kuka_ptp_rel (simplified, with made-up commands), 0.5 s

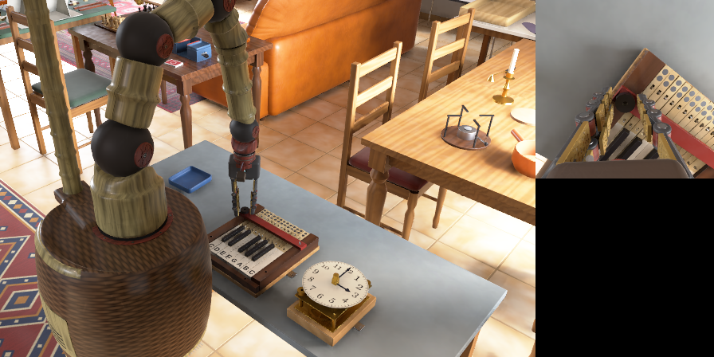R joints -18 26 44 98 0 13 -29, 464 144 80, 0 0 -100, 74 -68 0, 34. Torso joints 340. Base. Camera -384 -969 1095, 54 64 -54, 77 -64 2

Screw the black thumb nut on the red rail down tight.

PTP_REL {A1 -0.03, A2 -0.03, A3 -0.07, A4 -0.09, A5 -0.62, A6 0.57, A7 -57.96}
